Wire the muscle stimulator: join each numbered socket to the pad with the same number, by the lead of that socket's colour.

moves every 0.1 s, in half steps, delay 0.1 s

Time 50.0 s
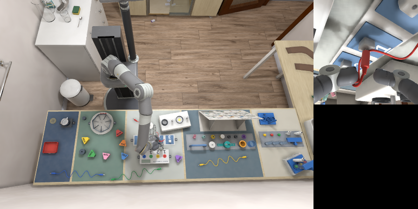C571 R523863296549582529449500586020t500477658i530625657m500521660r470622659e492748356

hold
Rm500495500
Rt500504500m500495500
Rm500495500
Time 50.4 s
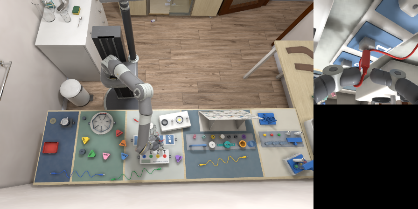C571 R523863296549582529449500586010t500482658i530625657m500515660r470622660e492748356

Rt500504500m500495500
Rt500504500m500495500
Rt500504500m500500499
Rt500505499m500500499
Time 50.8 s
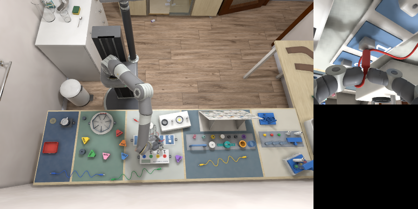C571 R523862296549582529449500586003t500485659i530625657m500512661r470622660e492748356

Rt500505499
Rt500500499m500498499
Rt500506495i500498502m500486492r500501499
R500502500i500495504m500487493r500499501
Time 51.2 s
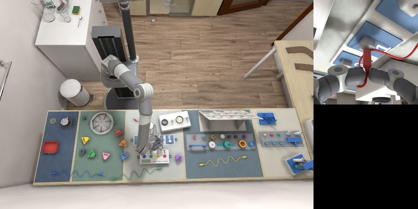C571 R523863296549582529449500586002t500487658i530624657m500512660r470621660e492748356

R500508500i500494505m500487493r500497502
R500516500t500506496i500495504m500487493r500497502
R500522500t500507496i500493505r500498502
R500524500i500493505m500486493r500494504
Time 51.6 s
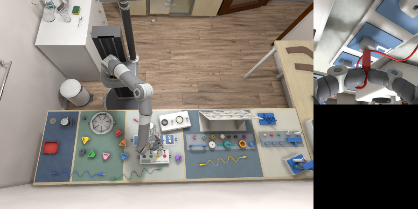C571 R523863296550582529449500586001t500487656i530617663m500512659r470618663e492749356

R500526503t500508497i500493505m500485493
R500526503t500508496i500494504m500484492r500495503
Rt500509496i500495503r500495503
hold
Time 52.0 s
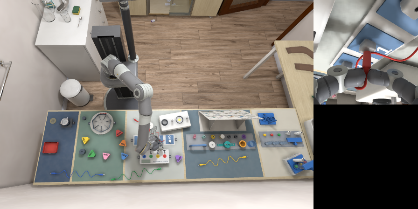C571 R523864296550582529449501586002t500488656i530608669m500512658r470610668e492749356

Ri500497502m500482491r500496503
hold
Rt500510495i500498501m500481490r500497502
R498518503
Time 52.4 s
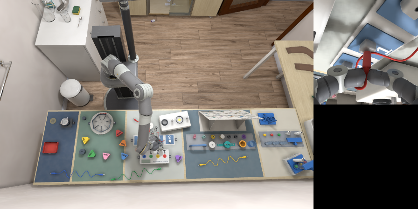C571 R523864296550582528449501586002t500488656i530606670m500512658r470607670e492749356

R498514503t500511495i500498501m500479489r500497501
R499520504
R499526504t500512494i500497502m500478488r500498501
R498530503
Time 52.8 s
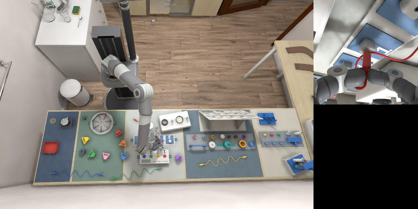C571 R523864296550582528449501586002t500488656i530604672m500512659r470604671e492749356

Rt500513494i500497501m500477487r500498502
R499530504
Rt500514493i500498501m500476486r500497502
hold
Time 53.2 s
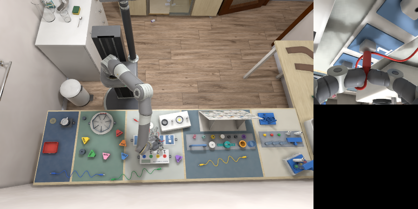C571 R523864296550582528449501586002t500488656i530601673m500512658r470601674e492749356

Ri500498501m500474485
hold
R498520506t500515492i500497501m500473484r500498501e507512500
R498516506
R499524504t500516491i500498501m500472482r500498501
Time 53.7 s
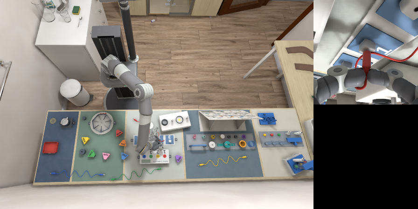C571 R523864296549582529449500586001t500488656i530597674m500512659r470599674e493749356

R498532506
R498536506i500498501r500498501
R497538508
R497538505
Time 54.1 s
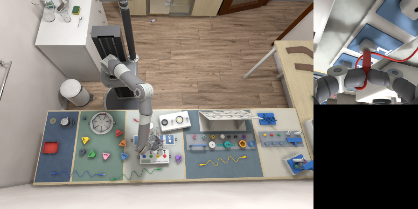C571 R523864296550582528450501586002t500487656i530596675m500512658r470598675e493750356

R496538502
R499538502
R500538503
R501538506
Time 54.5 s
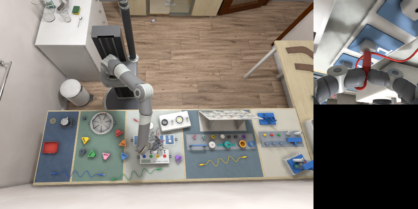C571 R523864296550582528449501586002t500488655i530595675m500513658r470597675e493750356

R501538508
R500538507
R498538506
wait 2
R498518503
R500502500
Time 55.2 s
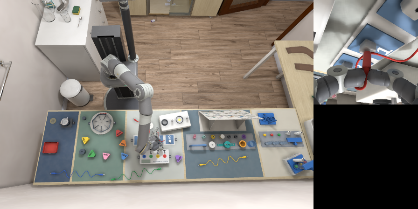C571 R523864296550582528449501586002t500487656i530595675m500512658r470597675e493749356

R501500498
R500500500
hold
Rt500517489i500499501m500471480r500498500
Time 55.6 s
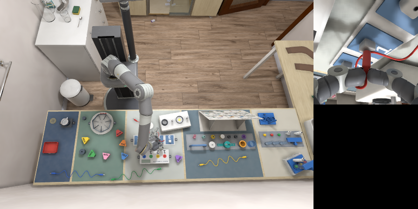C571 R523863296549582529449500586000t500488657i530595675m500512660r470597675e492749356

Rt500516490m500474482
Rt500509493i500507497m500481487r500507496
Rt500497499i500520489m500498495r500520489
Rt500489500i500522486m500510499r500521487
Rt500487501i500519486m500512500r500516489
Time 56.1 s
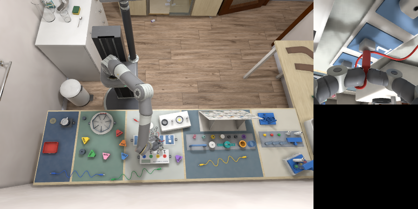C571 R523863296549582529449500586005t500484657i530612667m500513658r470612667e492749356

Rt500488501i500513490m500512502r500512490
Rt500494501m500505501
Rt500499501m500501501r500505496
R498498499t500501500
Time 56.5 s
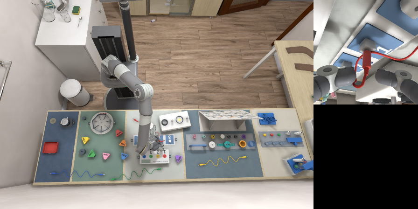C571 R523863296549582529449500586026t500474658i530625657m500523660r470624657e492749356

R486480495t500501500m500499500
R472462490
R467456491498504506500
R464460499498508513500
